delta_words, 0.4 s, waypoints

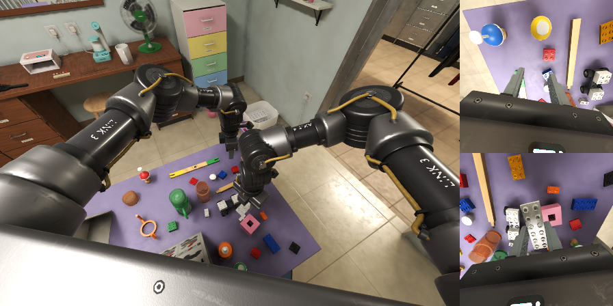R 65 615 243, 0 100 0, 71 0 -70, 31. L 1 631 488, 0 100 0, 13 0 -99, 46. Base. Camera 751, 0 80 60, 100 0 0

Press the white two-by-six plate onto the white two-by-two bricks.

R left 58 down 26 away 32 cw 16 close 31 L right 0 B500500500
